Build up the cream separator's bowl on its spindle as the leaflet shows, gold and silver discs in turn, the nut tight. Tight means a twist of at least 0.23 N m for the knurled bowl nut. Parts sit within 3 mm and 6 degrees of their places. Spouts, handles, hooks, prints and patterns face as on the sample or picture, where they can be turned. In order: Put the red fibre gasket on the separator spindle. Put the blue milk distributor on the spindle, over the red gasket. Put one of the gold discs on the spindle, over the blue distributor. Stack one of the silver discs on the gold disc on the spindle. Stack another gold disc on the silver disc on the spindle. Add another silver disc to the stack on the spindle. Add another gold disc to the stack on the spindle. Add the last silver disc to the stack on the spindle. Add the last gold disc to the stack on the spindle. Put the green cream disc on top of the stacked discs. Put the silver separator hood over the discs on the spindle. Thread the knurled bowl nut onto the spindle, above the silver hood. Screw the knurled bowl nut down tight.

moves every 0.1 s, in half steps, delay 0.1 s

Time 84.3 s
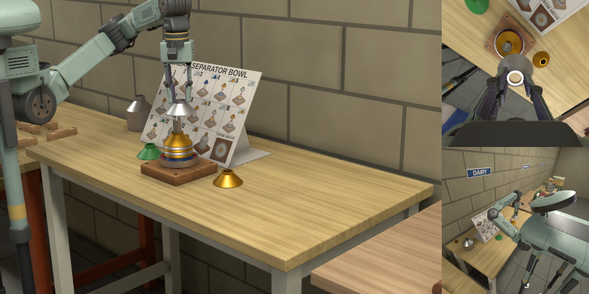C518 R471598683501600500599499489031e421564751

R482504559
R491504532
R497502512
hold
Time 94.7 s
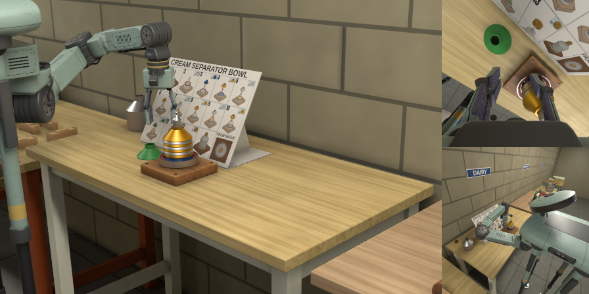C518 R453624718501600500599499489058e385580776

R455558568
R464548556
R474536541
R485520521
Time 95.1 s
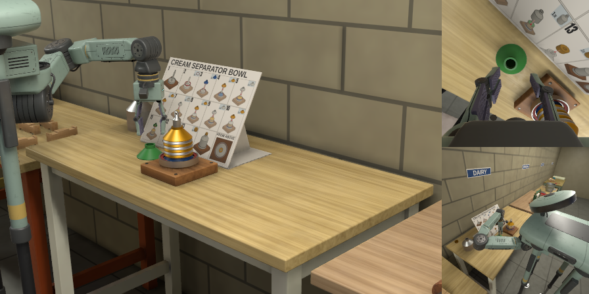C518 R444636731500600499599499489058e368586780

hold
hold
hold
hold
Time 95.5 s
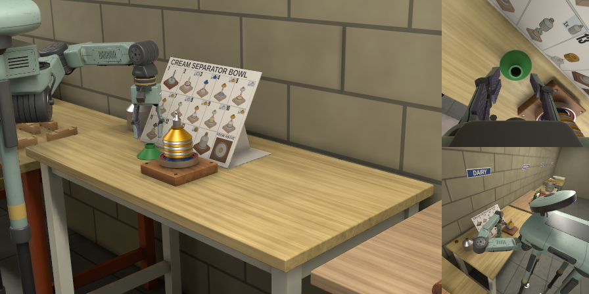C518 R442638734500600500599500489058e365588780

R502512502500500500490
R502526502500500500485
R502534502
R502530500
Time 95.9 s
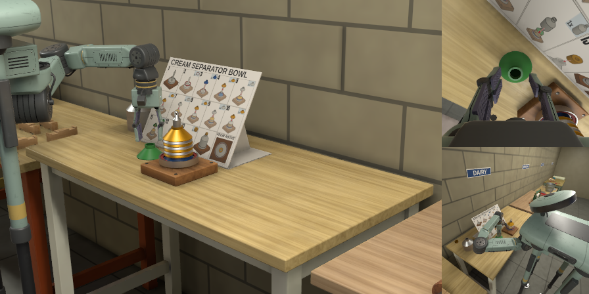C518 R442642734500600500599500489051e365589780

R500522500
R500514500
hold
hold
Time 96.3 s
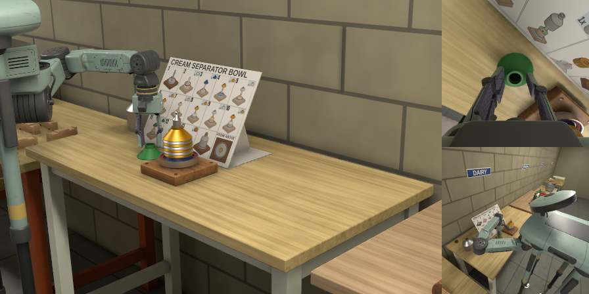C518 R442646734500600500599500489043e365592780

R500500500500500500477
hold
hold
hold
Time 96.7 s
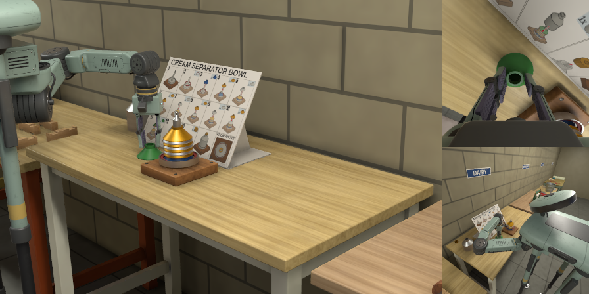C518 R442646734500600500599500489032e365592780

hold
hold
hold
hold
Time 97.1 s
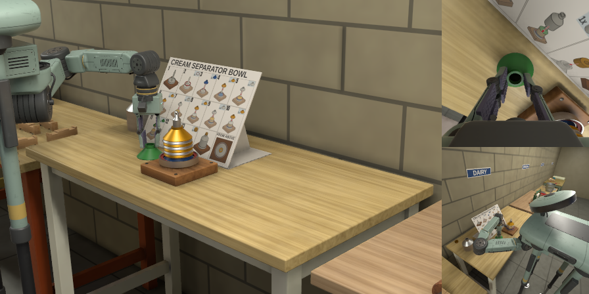C518 R442646734500600500599500489031e365592780

hold
hold
R500476498
R502448494
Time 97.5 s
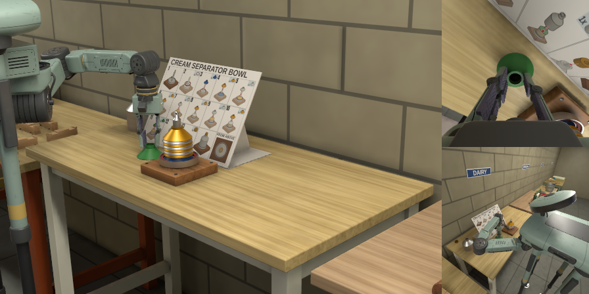C518 R442646734500600500599500489031e365592780

R509424486
R515412477
R521406469
R524408461
